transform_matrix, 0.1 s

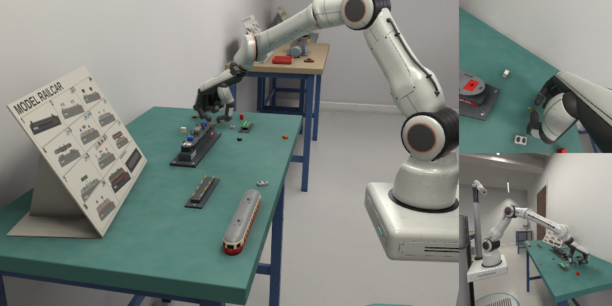R 639 -441 9, 0 0 -100, 93 -38 0, 8, tips 24 46 155, 25 88 157, 9 62 105, -14 57 94, -31 56 85. Base. Camera 486 1193 485, 6 -94 -34, -100 -6 0
matrix: 0.377 0.926 -0.004 0.639 0.926 -0.377 -0.005 -0.441 -0.006 -0.002 -1.000 0.009; gripper: 0.008; thumb: 0.024 0.046 0.155; index: 0.025 0.088 0.157; middle: 0.009 0.062 0.105; ring: -0.014 0.057 0.094; little: -0.031 0.056 0.085
base: 0.000 0.000 0.000

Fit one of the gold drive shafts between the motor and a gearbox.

matrix: 0.378 0.926 -0.001 0.639 0.926 -0.378 -0.006 -0.440 -0.006 0.001 -1.000 0.001; gripper: 0.007; index: 0.025 0.087 0.157; little: -0.030 0.056 0.085
